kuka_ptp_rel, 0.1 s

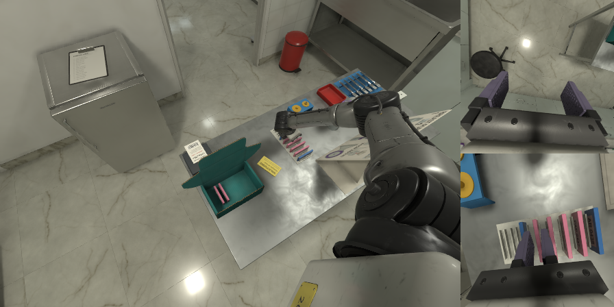R joints 11 67 -53 74 44 -66 136, 282 -667 60, -22 -48 -85, -91 42 1, 16. L joints 42 113 -40 131 -73 66 7, 321 452 507, 23 -14 -96, -31 -95 6, 94. Torso joints 604. Base. Head -54 62. Camera 198 -52 875, 28 -38 -88, -81 -59 0

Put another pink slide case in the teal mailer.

R: PTP_REL {A1 0.04, A2 -0.74, A3 -0.04, A4 -1.11, A5 -0.29, A6 0.47, A7 -0.26}
